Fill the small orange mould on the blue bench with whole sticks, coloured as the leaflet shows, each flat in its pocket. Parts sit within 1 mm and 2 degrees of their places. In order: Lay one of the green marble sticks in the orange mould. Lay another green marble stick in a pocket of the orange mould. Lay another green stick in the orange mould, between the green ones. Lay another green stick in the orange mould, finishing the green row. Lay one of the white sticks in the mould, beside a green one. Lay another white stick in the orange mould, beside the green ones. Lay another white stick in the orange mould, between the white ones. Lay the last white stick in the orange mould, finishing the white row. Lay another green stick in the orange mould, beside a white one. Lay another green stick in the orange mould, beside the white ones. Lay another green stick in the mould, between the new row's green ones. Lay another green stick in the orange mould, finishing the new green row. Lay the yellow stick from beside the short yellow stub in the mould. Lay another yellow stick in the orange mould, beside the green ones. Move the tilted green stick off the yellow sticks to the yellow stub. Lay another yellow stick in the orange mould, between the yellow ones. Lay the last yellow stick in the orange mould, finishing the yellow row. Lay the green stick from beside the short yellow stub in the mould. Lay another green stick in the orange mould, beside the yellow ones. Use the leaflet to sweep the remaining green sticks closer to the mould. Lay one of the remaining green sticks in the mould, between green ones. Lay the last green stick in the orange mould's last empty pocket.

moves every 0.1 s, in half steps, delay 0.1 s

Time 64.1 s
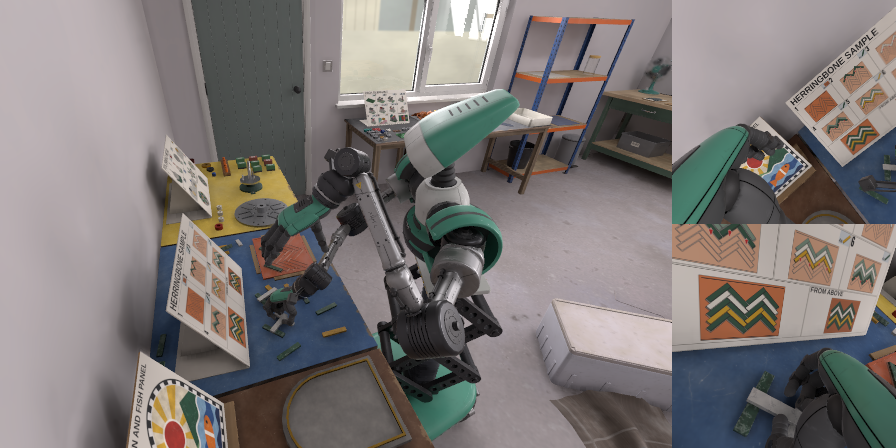C533 R466708424491598482410500544011t518529607i517566608m506543574r490540566l478540559e523662502 L486609387500600500598500521096t515512623i521394624m504394625r487393622l472396602e549622348

Re496494502
hold
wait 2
Rt500503500i500497500
Rt500505500i501495500
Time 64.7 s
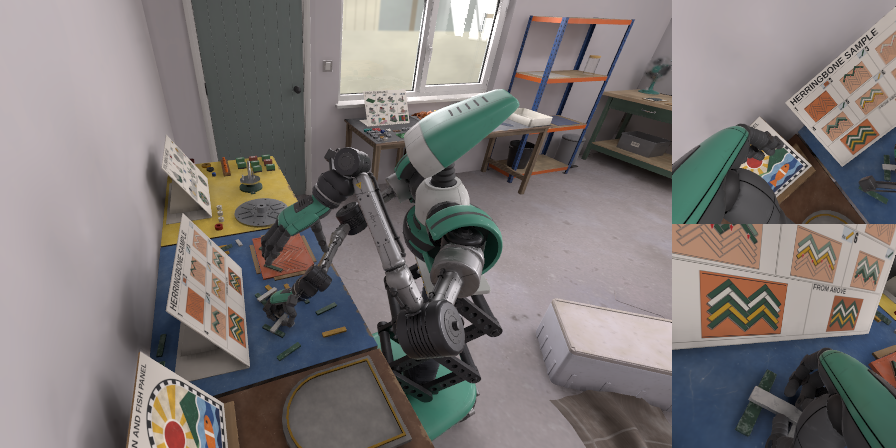C533 R466709424491598481410500544010t518529607i517566608m506543574r490540566l478540559e522661502 L486609387500600500598500521096t515512623i521394624m504394625r487393622l472396602e549622348

hold
Ri501495500
Ri500495500
Rt500501500i500495500
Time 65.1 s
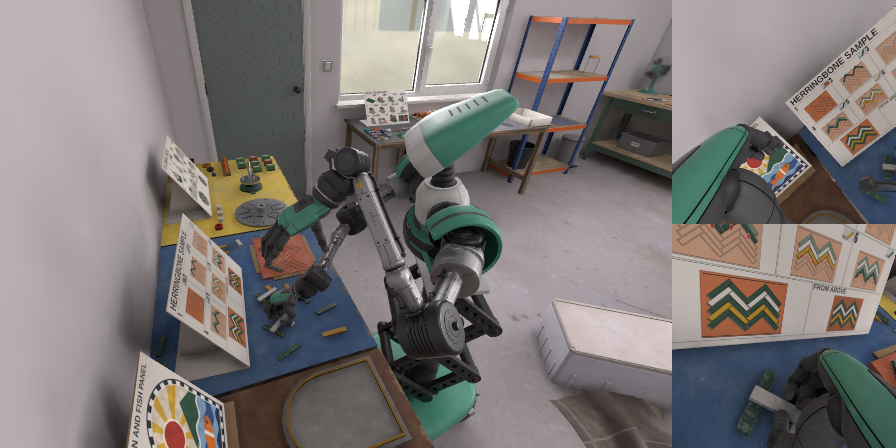C533 R466709424491598481410500544003t518534607i518560608m506543574r490540566l478540559e522661502 L486609387500600500598500521096t515512623i521394624m504394625r487393622l472396602e549622348

Rt500499499i500499499
Rt500502498i500498498m500500498r500500499l500500499
Rt500504497i501496497m500500497r500500497l501500497
Rm500500497
